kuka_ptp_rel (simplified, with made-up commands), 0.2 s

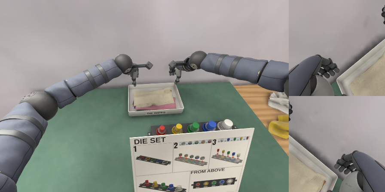R joints 90 36 -106 77 68 -39 44, 700 -169 183, 6 7 -100, 97 22 8, 53, tips 15 13 124, 21 81 125, 4 81 126, -13 82 122, -28 84 109. L joints 69 20 -72 78 38 -67 56, 683 50 182, 7 -6 -100, -100 6 -7, 53, tips 15 -13 124, 21 -81 125, 4 -81 126, -12 -82 122, -28 -84 109. Torso joints 802. Base. Head 0 48. Camera 129 0 661, 67 0 -74, 0 -100 0

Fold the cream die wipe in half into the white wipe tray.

R: PTP_REL {A1 1.29, A2 2.46, A3 0.08, A4 4.29, A5 -2.66, A6 -0.93, A7 2.54}
R: GRIP(62.9)
R: SET_thumb({thumb_x -0.1, thumb_y -3.4, thumb_z 0.0})
R: SET_index({index_x 0.0, index_y 3.3, index_z 0.0})
R: SET_middle({middle_x 0.0, middle_y 2.8, middle_z 0.0})
R: SET_ring({ring_x 0.0, ring_y 3.3, ring_z 0.0})
R: SET_little({little_x -0.9, little_y 4.3, little_z 0.0})
L: PTP_REL {A1 0.33, A2 2.09, A3 -0.16, A4 4.81, A5 -0.87, A6 -1.70, A7 2.16}
L: GRIP(62.9)
L: SET_thumb({thumb_x -0.1, thumb_y 3.4, thumb_z 0.0})
L: SET_index({index_x 0.0, index_y -3.3, index_z 0.0})
L: SET_middle({middle_x 0.0, middle_y -3.0, middle_z 0.0})
L: SET_ring({ring_x 0.0, ring_y -3.4, ring_z 0.0})
L: SET_little({little_x -0.9, little_y -5.0, little_z -1.0})
